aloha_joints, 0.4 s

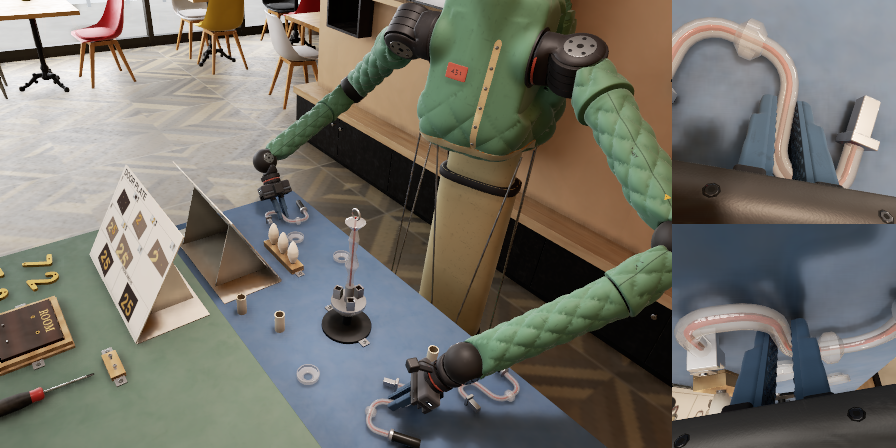R joints -43 39 21 108 87 -67 91, 333 -532 19, 23 60 -76, -94 35 0, 12. L joints 61 45 -102 86 -86 19 -34, 783 195 19, 30 -57 -77, -88 -48 0, 12. Torso joints 900. Base. Camera 1525 493 1028, -69 -46 -55, -58 81 5
[1.062, 0.793, -1.782, 1.500, -1.500, 0.333, -0.588, 0.11, -0.758, 0.682, 0.366, 1.879, 1.519, -1.164, 1.591, 0.11, 0.900, 0.000, 0.000, 0.000]

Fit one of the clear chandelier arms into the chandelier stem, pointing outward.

[1.068, 0.800, -1.785, 1.511, -1.508, 0.335, -0.576, 0.00, -0.757, 0.683, 0.366, 1.879, 1.519, -1.164, 1.591, 0.00, 0.900, 0.000, 0.000, 0.000]
